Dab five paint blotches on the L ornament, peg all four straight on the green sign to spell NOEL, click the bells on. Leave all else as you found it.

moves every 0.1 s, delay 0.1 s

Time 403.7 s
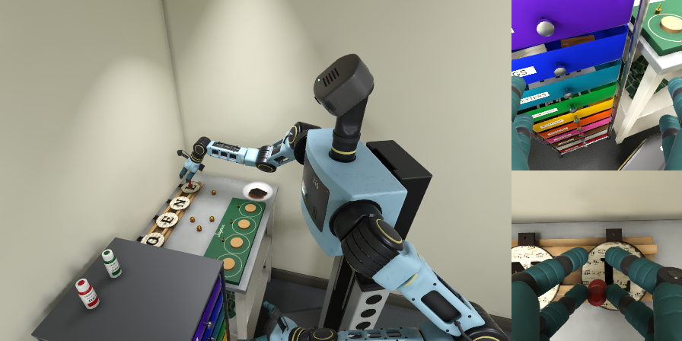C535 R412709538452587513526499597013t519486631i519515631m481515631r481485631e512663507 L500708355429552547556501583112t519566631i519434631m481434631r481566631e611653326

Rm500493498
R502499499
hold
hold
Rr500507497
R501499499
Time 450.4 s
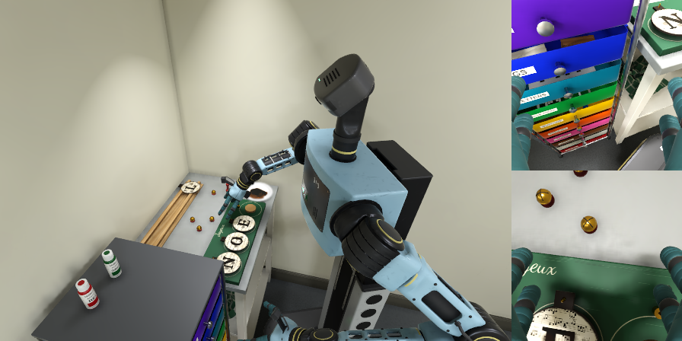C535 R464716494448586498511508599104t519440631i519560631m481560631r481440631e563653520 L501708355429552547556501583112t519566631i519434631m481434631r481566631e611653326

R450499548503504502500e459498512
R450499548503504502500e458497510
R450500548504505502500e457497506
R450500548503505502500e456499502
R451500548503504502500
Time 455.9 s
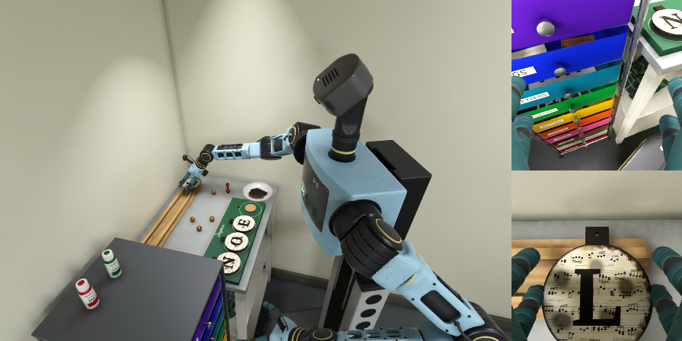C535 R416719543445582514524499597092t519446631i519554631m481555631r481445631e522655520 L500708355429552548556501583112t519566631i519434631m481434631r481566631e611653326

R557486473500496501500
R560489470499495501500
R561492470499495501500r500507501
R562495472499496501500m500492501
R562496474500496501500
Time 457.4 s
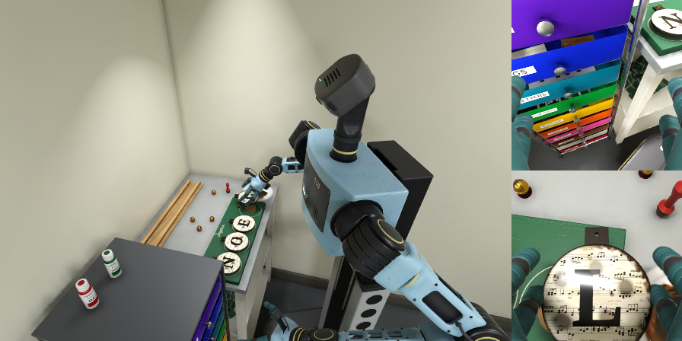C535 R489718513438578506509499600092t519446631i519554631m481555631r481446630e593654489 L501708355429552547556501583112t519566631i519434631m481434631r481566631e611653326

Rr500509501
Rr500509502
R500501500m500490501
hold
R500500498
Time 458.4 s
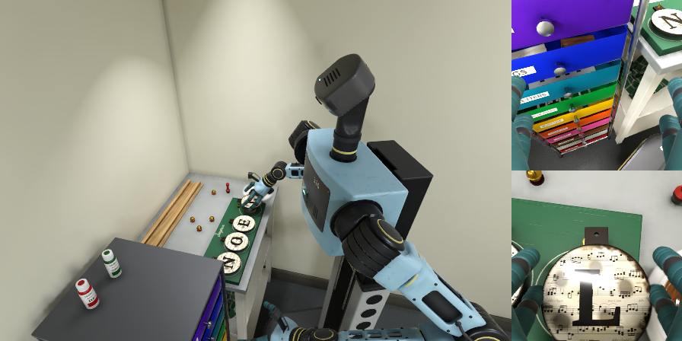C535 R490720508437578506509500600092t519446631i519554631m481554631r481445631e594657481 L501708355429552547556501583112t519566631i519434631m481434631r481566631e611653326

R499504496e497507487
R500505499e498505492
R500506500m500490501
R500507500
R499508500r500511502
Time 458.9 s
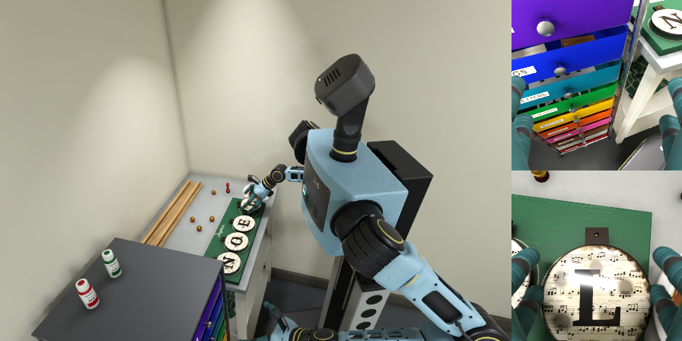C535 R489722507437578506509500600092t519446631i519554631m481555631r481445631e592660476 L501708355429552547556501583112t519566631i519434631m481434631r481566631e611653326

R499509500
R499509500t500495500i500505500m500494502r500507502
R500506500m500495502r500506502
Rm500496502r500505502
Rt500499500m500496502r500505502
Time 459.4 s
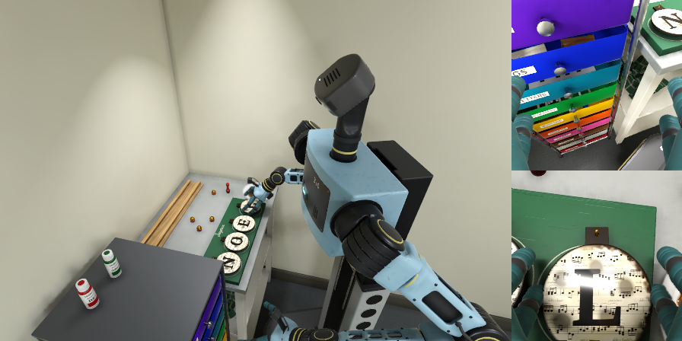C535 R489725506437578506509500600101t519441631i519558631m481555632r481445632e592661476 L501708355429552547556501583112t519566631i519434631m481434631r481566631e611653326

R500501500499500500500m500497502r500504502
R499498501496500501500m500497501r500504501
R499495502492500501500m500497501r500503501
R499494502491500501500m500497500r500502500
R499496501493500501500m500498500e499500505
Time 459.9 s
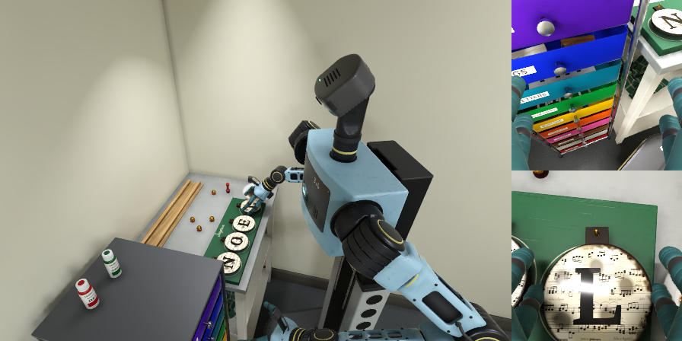C535 R489724507437578500509507599102t519441631i519559631m481556632r481445632e592660479 L501708355429552548556501583112t519566631i519434631m481434631r481566631e611653326

R499498499496500500500r500501500e497504495
R498499496498500500500m500499500r500501500e497507489
R498499494m500499500e497505490
R498500494m500499500r500500499
R498500495m500499500r500499499
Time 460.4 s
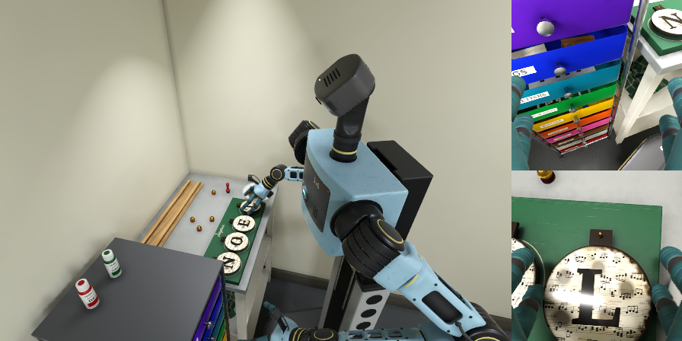C535 R489723505437577498509511599102t519441631i519559631m481557632r481444632e591661476 L501708355429552547556501583112t519566631i519434631m481434631r481566631e611653326

Rm500501500
R499499498r500498500
Rm500502500r500498500
hold
hold
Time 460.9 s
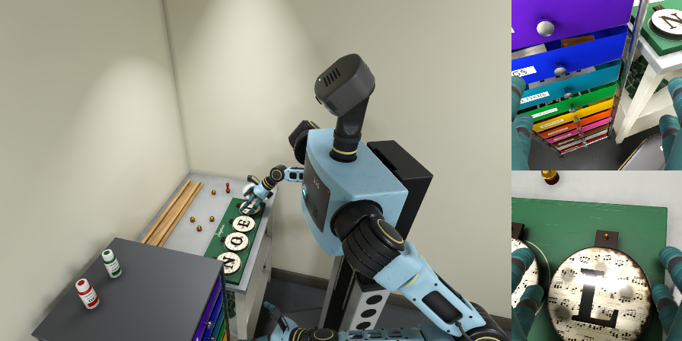C535 R489723504437577498509511599102t519441631i519559631m481558632r481442631e591662476 L501708355429552547556501583112t519566631i519434631m481434631r481566631e611653326

hold
hold
R499501500
R499502500
hold
R499501500
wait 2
R498491502
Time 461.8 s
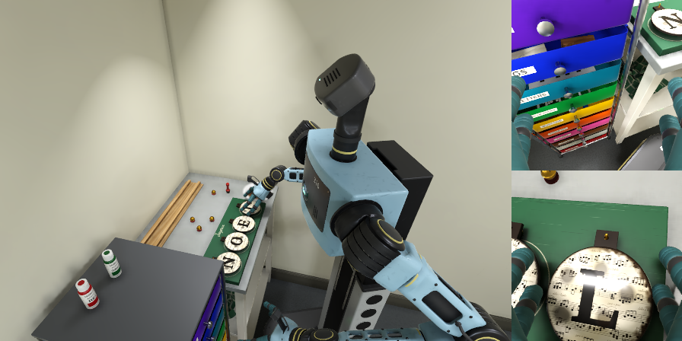C535 R489723504437577498509511599102t519441631i519559631m481558632r481442631e591662476 L501708355429552547556501583112t519566631i519434631m481434631r481566631e611653326

R494483505t500507500i500494500m500495500r500505500
R480482514501502498500t500513500i500488500m500489500r500511500
R465487524502503496500t500512500i500488500r500511500
R454494533503504494500t500512500i500488500m500490499r500511500
R448498538503505493500t500512500i500488500m500490499r500511500
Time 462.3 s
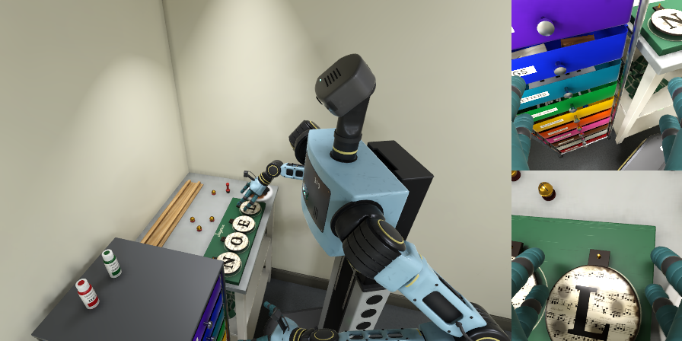C535 R481718510439579500511509599079t519453631i519549631m481549632r481451631e583668483 L501708355429552548556501583112t519566631i519434631m481434631r481566631e611653326

R446499540503506493500t500512500i500488500m500489500r500511500
R446500540503506494500t500512500i500488500m500488500r500511500
R446500540504506494500t500512500i500488500m500488500r500511500
R447500539504505494500t500510500i500488500m500488500r500512500
R451502536503505494500t500505500i500495500m500488500r500511500
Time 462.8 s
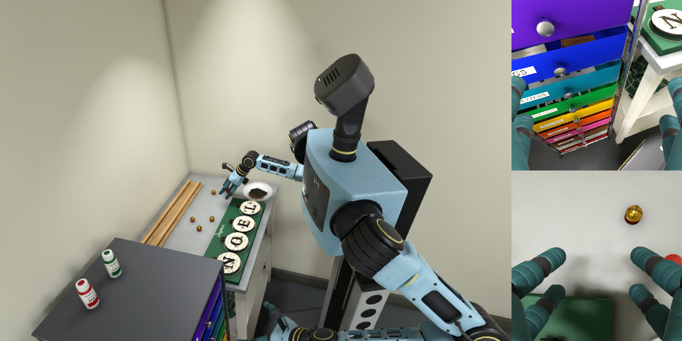C535 R460718525446584506519505598048t519469631i519534631m481536631r481465631e562675495 L501708355429552547556501583112t519566631i519434631m481434631r481566631e611653326

R457504532503504495500t500503500i500494500m500495500r500506500
R467507525m500495500r500505500
R477507517t500506499i500490498m500493498r500508498
R487505509t500501500i500498500m500498500r500502500
hold
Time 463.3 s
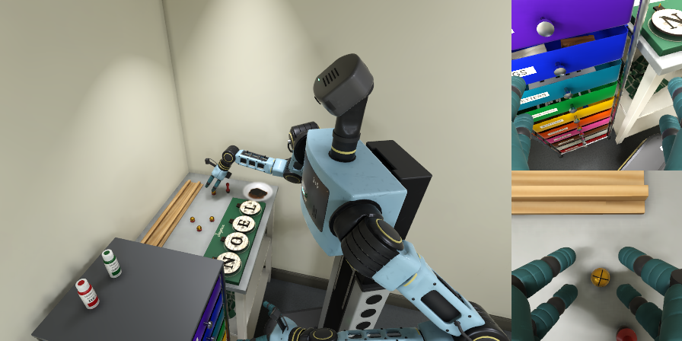C535 R442721539452587511524500597029t519478631i519523631m481523631r481477631e539674503 L500708355429552547556501583112t519566631i519434631m481434631r481566631e611653326

Rr500498500
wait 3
R501500499
hold
hold
R500505499e501499502
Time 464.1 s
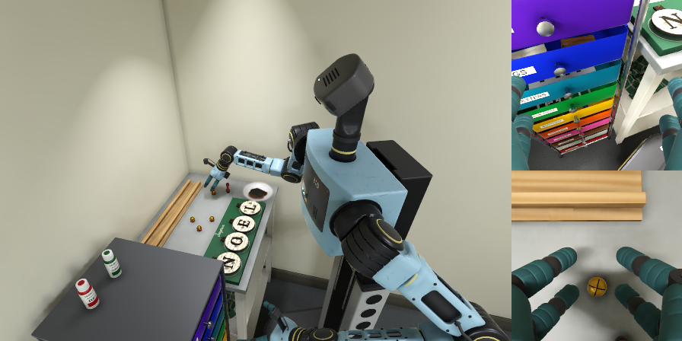C535 R442721539452587512524500597031t519476631i519524631m481524631r481476631e539674503 L500708355429552547556501583112t519566631i519434631m481434631r481566631e611653326

R500511499
R500516500
R500516500
R499515500
R500512499
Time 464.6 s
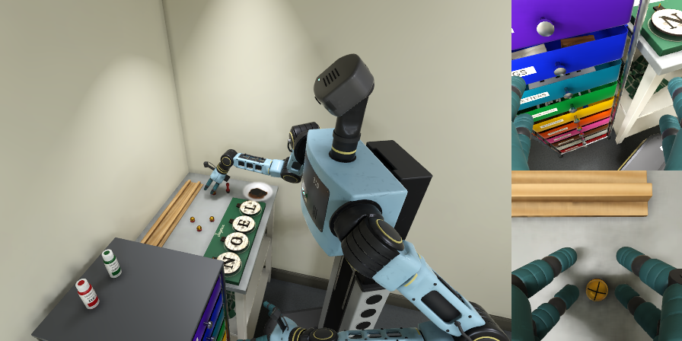C535 R441727539452587512523500597031t519476631i519524631m481524631r481476631e538674503 L500708355429552547556501583112t519566631i519434631m481434631r481566631e611653326

R500508500
hold
hold
R501500499t500505500i500494500m500495500r500504500
hold
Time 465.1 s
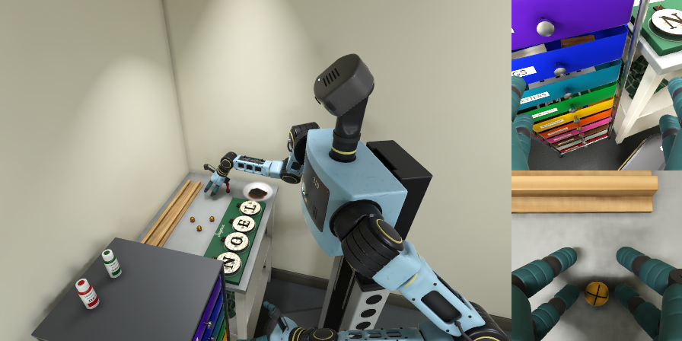C535 R441730539452587512524500597030t519477631i519523631m481524631r481476631e537674502 L500708355429552547556501583112t519566631i519434631m481434631r481566631e611653326

Rt500505500m500495500r500504500
Rt500504500i500496500m500495500r500504500
Rr500504500
Rt500503499i500494498m500494498r500505499
R500498500t500509496i500485494m500485494r500514495
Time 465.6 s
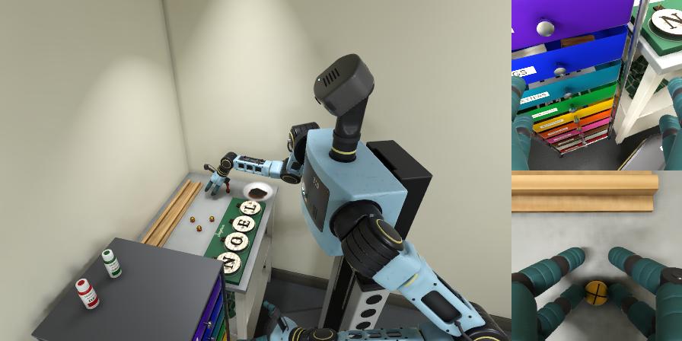C535 R441730539452587512524500597016t519484631i519516631m481517631r481482631e537675502 L500708355429552547556501583112t519566631i519434631m481434631r481566631e611653326

R500492500t500501500i500499500m500499500r500502500
R500484500t500498501i500504501
R501480499r500502501
R501481499
R501487499i500502501r500503500
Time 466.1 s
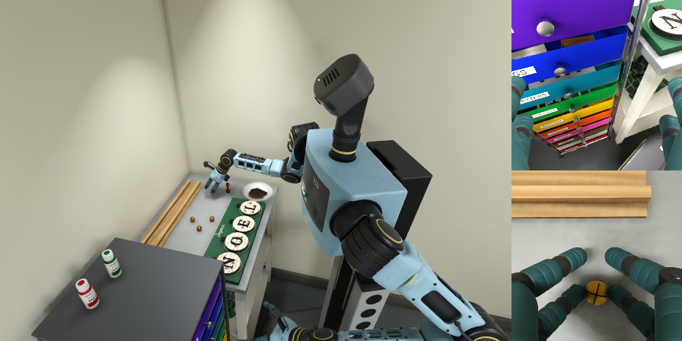C535 R441724539452587512524500597015t519484631i519516631m481518632r481482632e538674503 L500708355429552547556501583112t519566631i519434631m481434631r481566631e611653326

Rm500498499
Rr500503499
Rm500497499r500503499
Rr500504499
hold
R503499497m500496500
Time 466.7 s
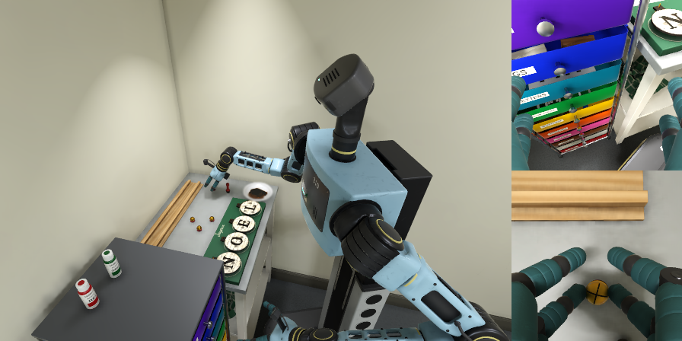C535 R441723539452587512524500597017t519484631i519517631m481518631r481483632e538674503 L500708355429552547556501583112t519566631i519434631m481434631r481566631e611653326

R509497492
R518494484500501500500m500496499r500504498
R528492475
R535490467m500495498
R541489462500501500500
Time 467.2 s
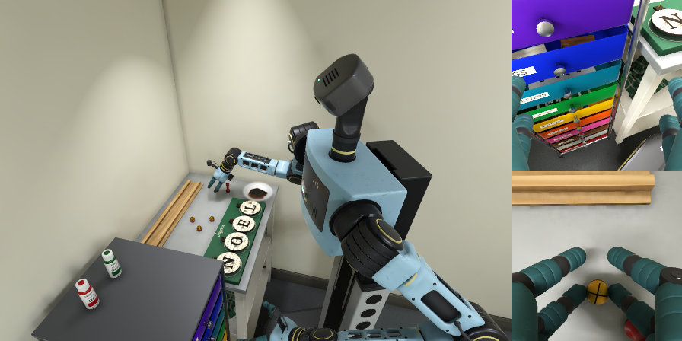C535 R449720532452587513524500597017t519484631i519517631m481517632r481483631e548676500 L500708355429552547556501583112t519566631i519434631m481434631r481566631e611653326

R543488460499502500500e547500479
R544489459
R542490461
R540492463500501500500m500495498
R533496469r500505498
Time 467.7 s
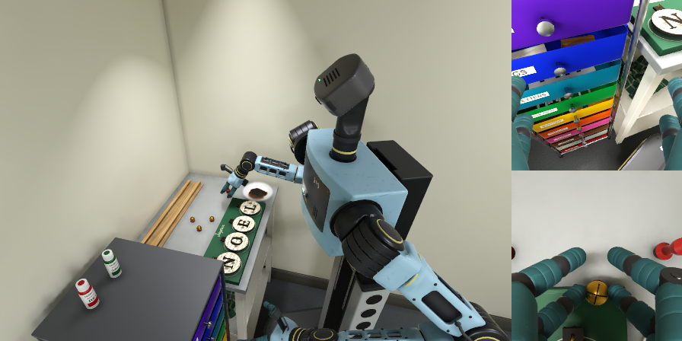C535 R468715515452586513527500596017t519484631i519517631m481517631r481483631e568675489 L501708355429552547556501583112t519566631i519434631m481434631r481566631e611653326

R525501476
R516504485499500499500
Rm500495498
hold
R500501499m500494498r500506499
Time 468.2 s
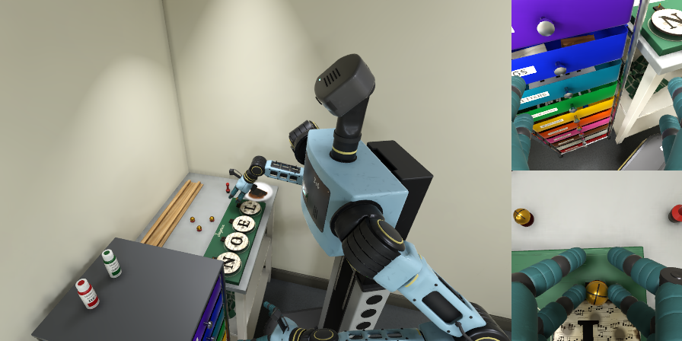C535 R475716509452587513527500596017t519484631i519517631m481517631r481483631e575673484 L501708355429552547556501583112t519566631i519434631m481434631r481566631e611653326

hold
hold
hold
hold
R500502500m500494499
R501505500
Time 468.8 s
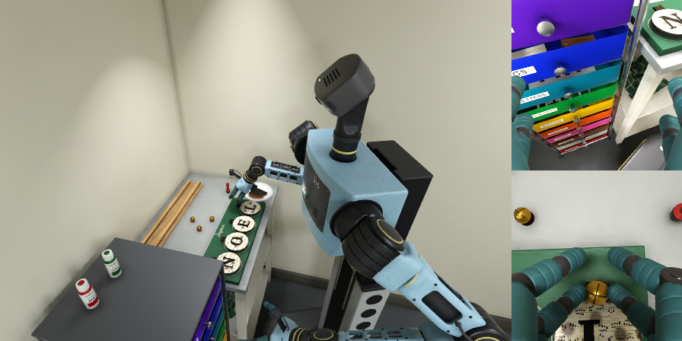C535 R475716509452587513527500596017t519484631i519517631m481517631r481483631e575673484 L501708355429552547556501583112t519566631i519434631m481434631r481566631e611653326

R501507500
R501508500r500507498
R500509500m500493498
R500509499t500494500i500506500m500500498r500500498
R500507499t500492500i500507500m500503498r500497498
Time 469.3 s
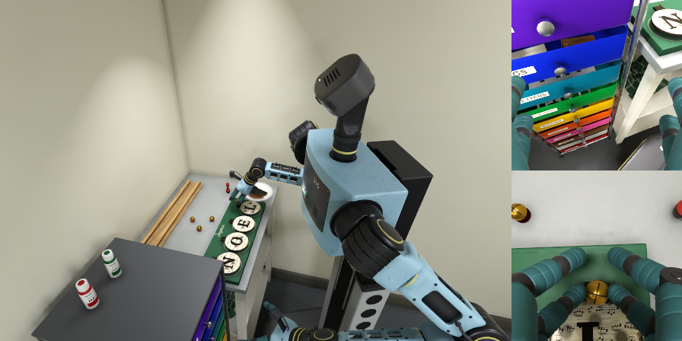C535 R475719509452587513527500596017t519484631i519517631m481516631r481484631e575673483 L501708355429552547556501583112t519566631i519434631m481434631r481566631e611653326

Ri500507500m500505499r500495499
Rm500505499r500495499
Rm500505501r500495501
hold
hold
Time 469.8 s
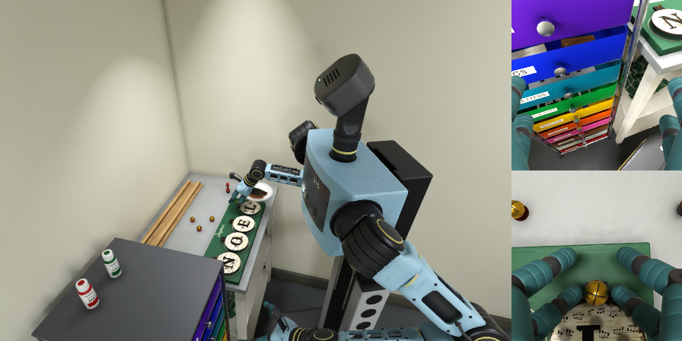C535 R475721508452587513527500596032t519476631i519524631m481523630r481477630e575673483 L501708355429552547556501583112t519566631i519434631m481434631r481566631e611653326

hold
hold
Rm500501500
R499500501r500499500
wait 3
R499491499e500498504
R496482497e497500506
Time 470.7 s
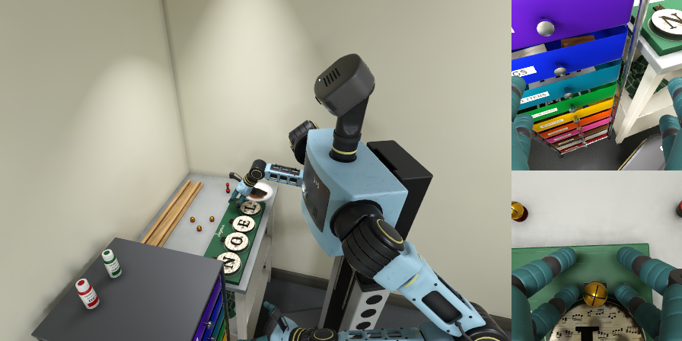C535 R475721509452587513527500596032t519476631i519524631m481524631r481476631e575673483 L501708355429552547556501583112t519566631i519434631m481434631r481566631e611653326

R482481489e484507507
R465487480
R451497472500499500500
R446504469
R448510470
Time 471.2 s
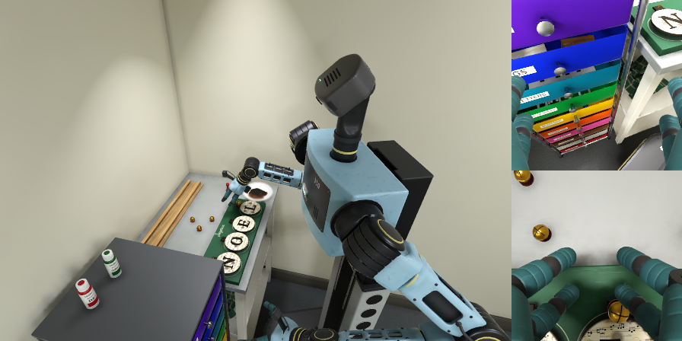C535 R463716502452587513527500596032t519476631i519524631m481524631r481476631e562679484 L501708355429552547556501583112t519566631i519434631m481434631r481566631e611653326

R455514473
R466514479e468507495
R476512485500499501500
R486507491
hold
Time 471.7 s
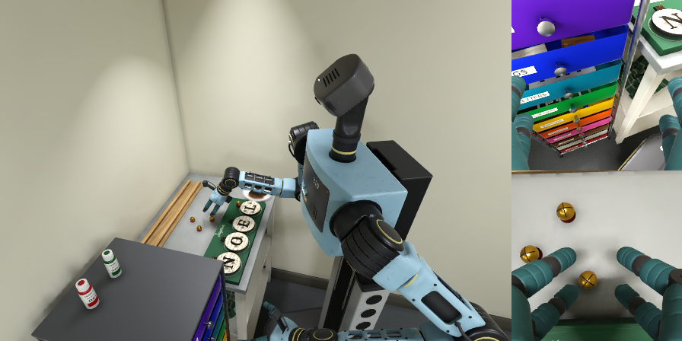C535 R446721492452587513526500597032t519476631i519524631m481524631r481476631e548683482 L500708355429552547556501583112t519566631i519434631m481434631r481566631e611653326

hold
hold
hold
hold
R500506500
R500511500
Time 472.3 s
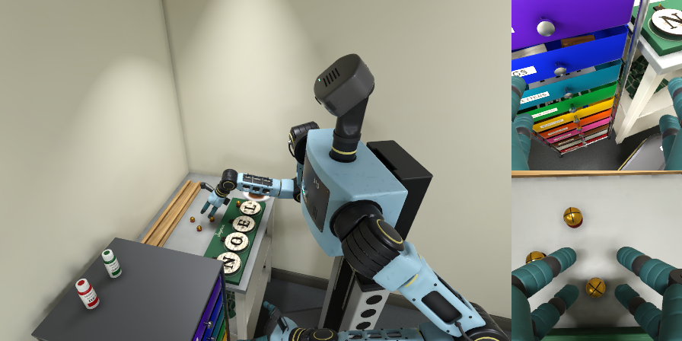C535 R445722491452587513526500597032t519476631i519524631m481524631r481476631e548683482 L500708355429552547556501583112t519566631i519434631m481434631r481566631e611653326

R500516500
R500516500
R500515500
R500513500
R500509500
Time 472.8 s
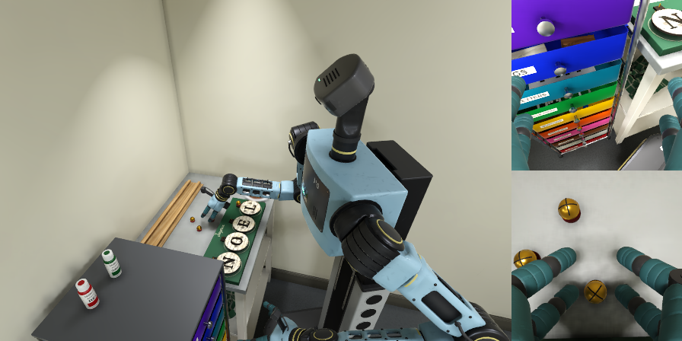C535 R445728491452587513526500597032t519476631i519524631m481524631r481476631e548683480 L500708355429552547556501583112t519566631i519434631m481434631r481566631e611653326

hold
hold
Rt500504500i500494500m500495500r500504500
hold
Rt500504500r500504500
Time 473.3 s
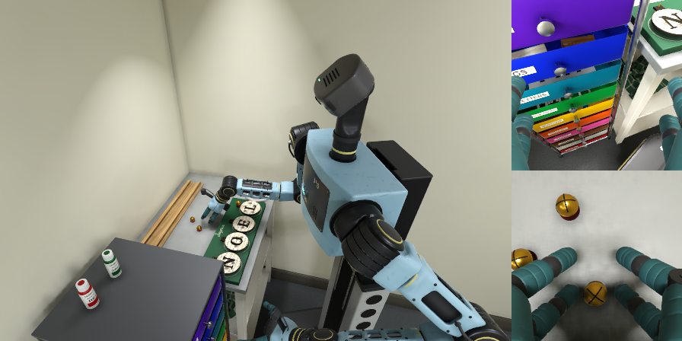C535 R445730491452587513526500597026t519479631i519521631m481521631r481478631e548683480 L500708355429552547556501583112t519566631i519434631m481434631r481566631e611653326

Rt500504500i500495500m500495500r500504500
Rt500504500r500504500
Rt500503499i500494498m500495499r500505499
Rt500511496i500481492m500482493r500518493
Rt500518491i500471484m500471485r500529485
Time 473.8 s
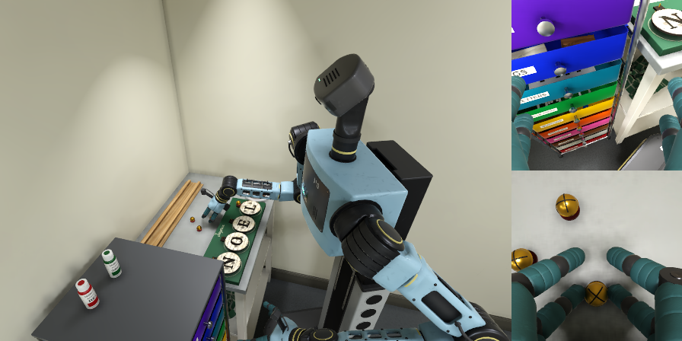C535 R445730491452587513526500597011t519485630i519512630m481516631r481483630e548683480 L500708355429552547556501583112t519566631i519434631m481434631r481566631e611653326

R501498500t500516493i500475487r500528486
R500492500t500493504i500513505m500501501r500500501
R500485500t500492504i500515506
R500481500
R501482500
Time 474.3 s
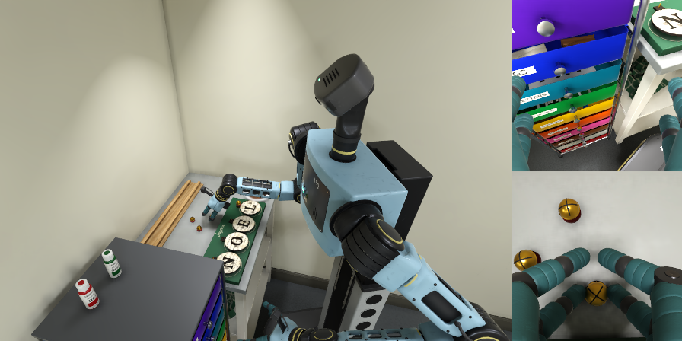C535 R445726491452587513525500597013t519485631i519514630m481517632r481482631e548683481 L500708355429552547556501583112t519566631i519434631m481434631r481566631e611653326

R501488500
Ri500501500r500502500
R500498500r500503500
Rm500498499
hold
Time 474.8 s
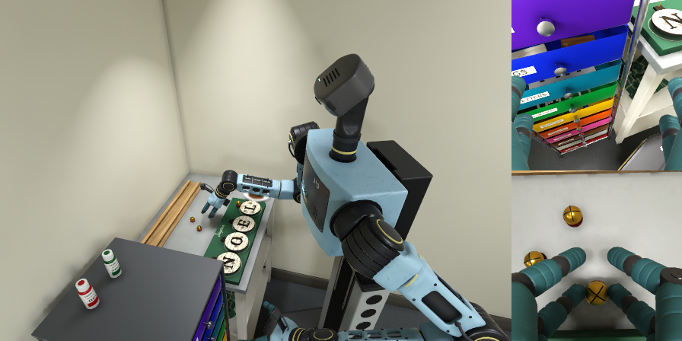C535 R445723491452587513525500597017t519484631i519516631m481518632r481483632e548683481 L500708355429552547556501583112t519566631i519434631m481434631r481566631e611653326

hold
Rm500497499r500503499
hold
R504498499
R511495496
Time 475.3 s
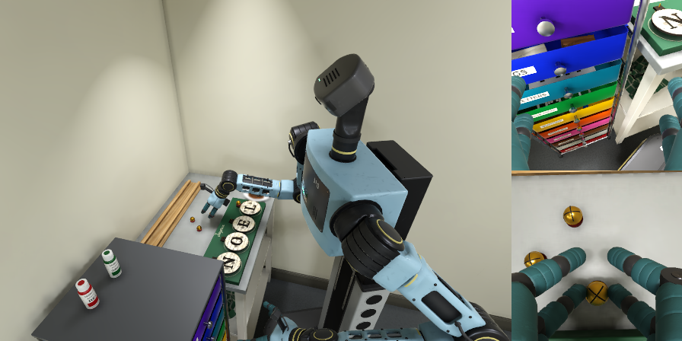C535 R445723491452587513525500597017t519484631i519516631m481517631r481483632e548683481 L500708355429552547556501583112t519566631i519434631m481434631r481566631e611653326

R522490492m500496499
R534485487r500504498e532495497
R542482484e540492495
R546483483m500496499e543489494
R541489484e540488492
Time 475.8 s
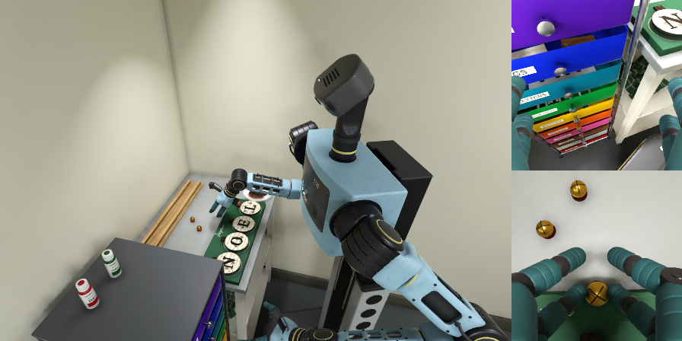C535 R459717486451586513526500597017t519484631i519516631m481517631r481483631e561680479 L500708355429552548556501583112t519566631i519434631m481434631r481566631e611653326

R532497487m500495499e532489493
R520502492e520492494
R510503496e510495497
hold
Rm500495498
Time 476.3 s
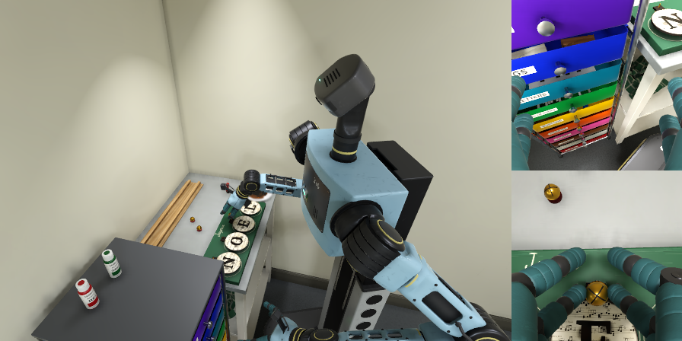C535 R468716482452587513526500597017t519484631i519516631m481517632r481483631e571677477 L501708355429552548556501583112t519566631i519434631m481434631r481566631e611653326

hold
hold
R500502500m500495498
R501505500r500505498
R501507500
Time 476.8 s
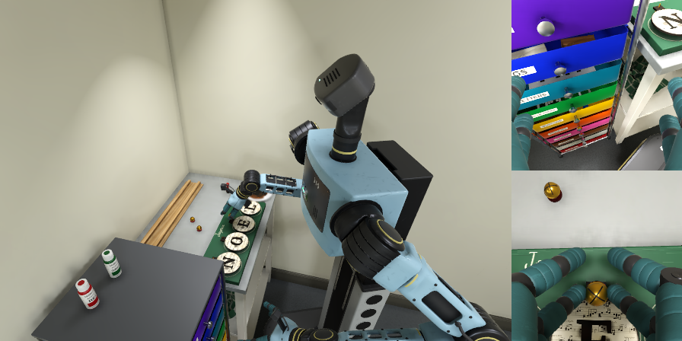C535 R468717482452587513526500597017t519484631i519516631m481516631r481483631e571677477 L501708355429552547556501583112t519566631i519434631m481434631r481566631e611653326

R500508500r500505499
R500509500
R500509500t500493500i500506500m500502499r500498499
R500506500t500492500i500508500m500504499r500496499
Ri500507500m500506499r500495499
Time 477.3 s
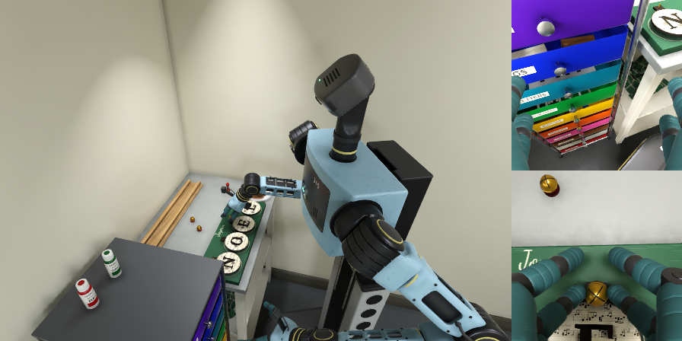C535 R468720482452587513526500597025t519479631i519520631m481518630r481481631e571677476 L501708355429552547556501583112t519566631i519434631m481434631r481566631e611653326

Rm500506500r500495500
Rm500504501
hold
Rm500501501
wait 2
R498491501
R493484502
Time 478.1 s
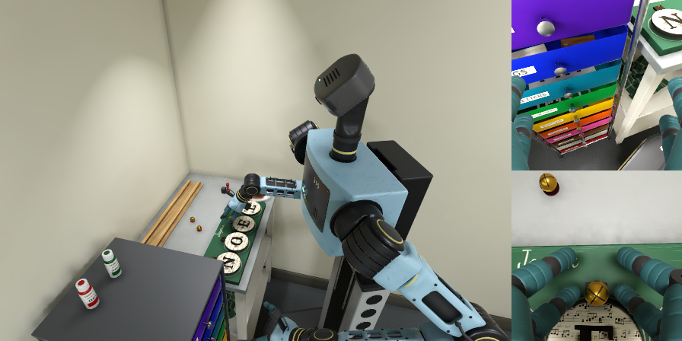C535 R468720482452587513526500597032t519476631i519524631m481524631r481477631e571677476 L501708355429552547556501583112t519566631i519434631m481434631r481566631e611653326

R477484504500499500500
R460491507e456515511
R445498510500498499500
R438502512500497500500
R436504512500497500500
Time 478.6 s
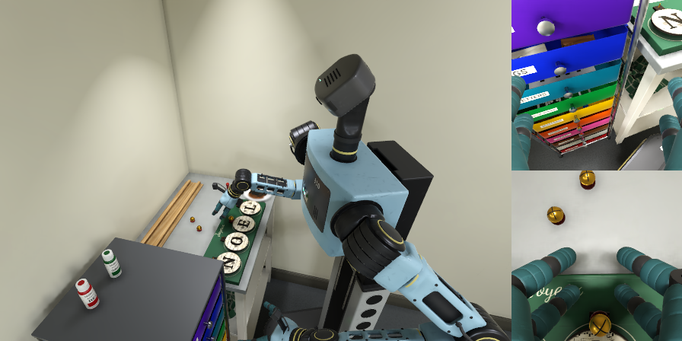C535 R454716485452587512524500597032t519476631i519524631m481524631r481477631e553682480 L501708355429552547556501583112t519566631i519434631m481434631r481566631e611653326

R437505512500497500500
R442507511
R449508510500498501500e452495506
R461509507
R472508505
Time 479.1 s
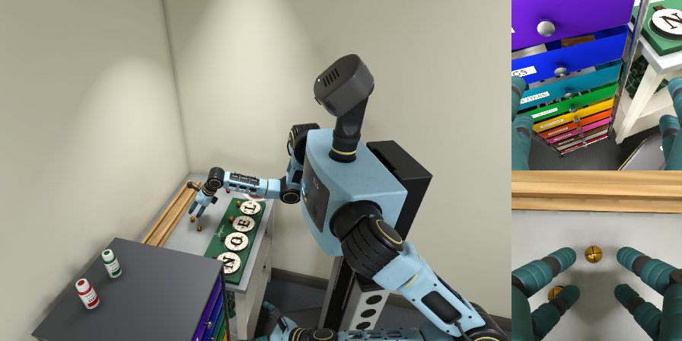C535 R429720489452587510520500598032t519476631i519524631m481524631r481477631e529682482 L500708355429552547556501583112t519566631i519434631m481434631r481566631e611653326

R485505503
hold
R499501500
hold
hold
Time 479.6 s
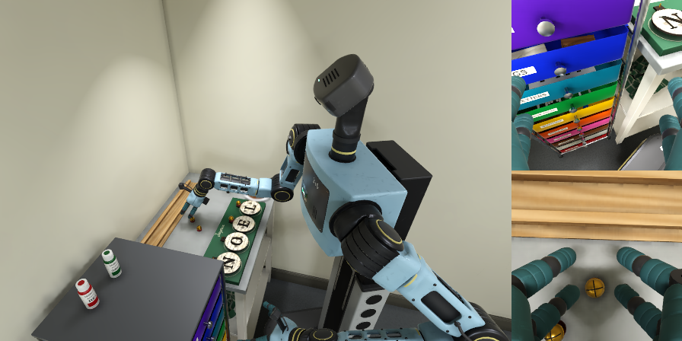C535 R423722490452587510520500598032t519476631i519524631m481524631r481477631e526681482 L500708355429552547556501583112t519566631i519434631m481434631r481566631e611653326

hold
R501505499
R500511499
R500515499
R500516499
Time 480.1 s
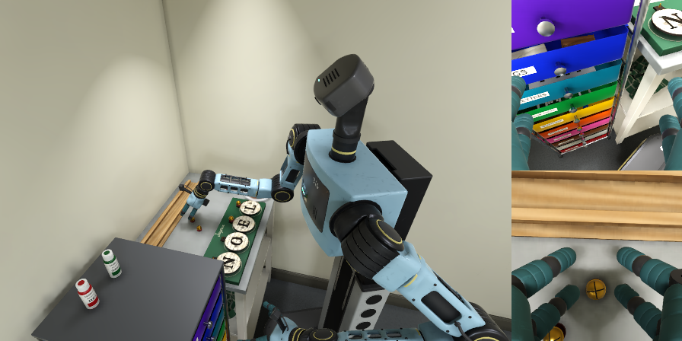C535 R423725490452587510520500598032t519476631i519524631m481524631r481477631e526682481 L500708355429552547556501583112t519566631i519434631m481434631r481566631e611653326

R500515499
R501513500
R501508500
hold
hold
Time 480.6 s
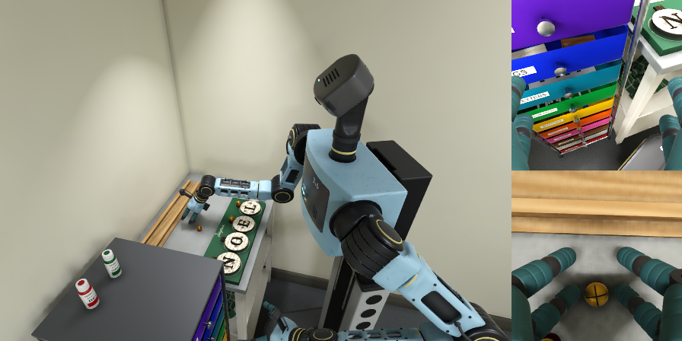C535 R423730490452587510520500598032t519476631i519524631m481524631r481477631e526682481 L500708355429552547556501583112t519566631i519434631m481434631r481566631e611653326

Rt500505500i500495500m500495500r500504501
hold
Ri500495500m500495500
Rt500505500i500495500m500495500r500505500
Rt500504499i500494498m500493498r500507498
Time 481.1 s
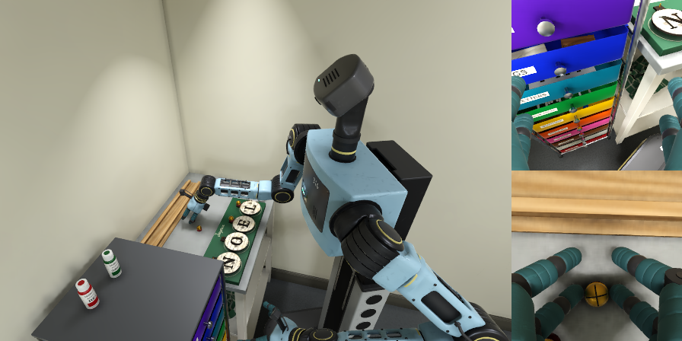C535 R423730490452587510520500598022t519481631i519519631m481519631r481481631e526682481 L500708355429552547556501583112t519566631i519434631m481434631r481566631e611653326

Rt500513495i500480492m500479491r500521491
R501498500t500504499i500493498m500493498r500508498
R501492500t500509496i500485494m500481492r500519492
R501485500t500494503i500509504m500500501r500500501
R500481500
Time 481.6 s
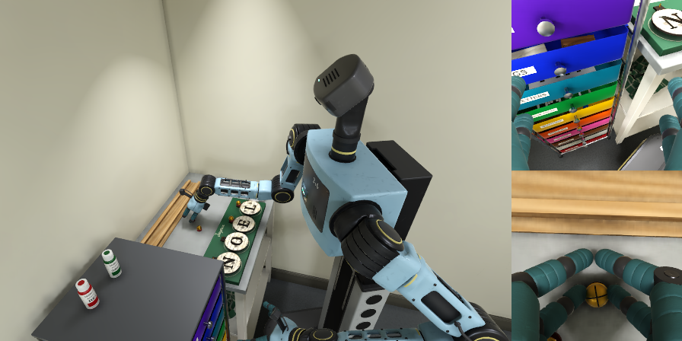C535 R423727490451587510520500598000t519490628i519505627m481516631r481484631e526682481 L500708355429552547556501583112t519566631i519434631m481434631r481566631e611653326

R500481500
R500487500
Rr500502500
Rr500503499
Rm500498499
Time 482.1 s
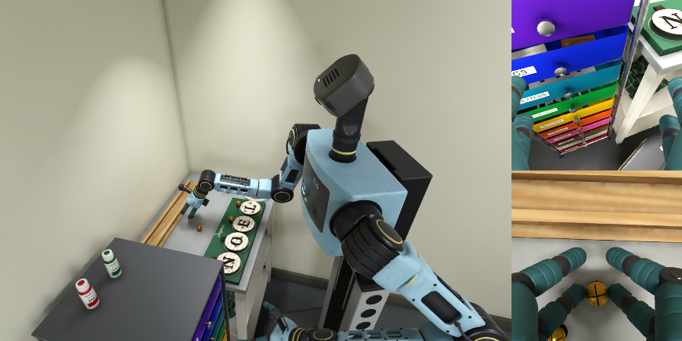C535 R423723490451587510520500598015t519484631i519516631m481518632r481482632e526682481 L500708355429552547556501583112t519566631i519434631m481434631r481566631e611653326

hold
Rm500497499r500503499
hold
hold
R502499500m500496499r500503499
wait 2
